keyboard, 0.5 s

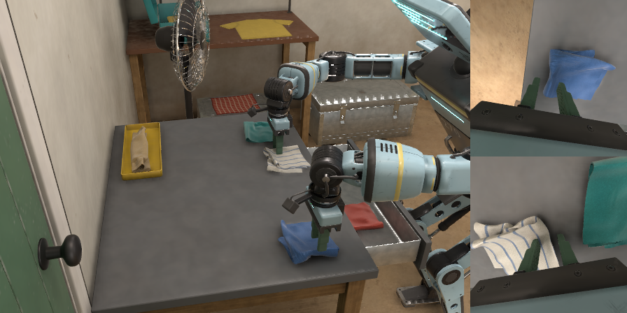R 128 777 1300, 2 100 -3, -16 3 99, 34. L 182 726 792, 0 100 3, -17 -3 98, 33. Base. Camera 1554, -1 53 85, 100 2 0

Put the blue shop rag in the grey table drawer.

R> f6 s1 x4
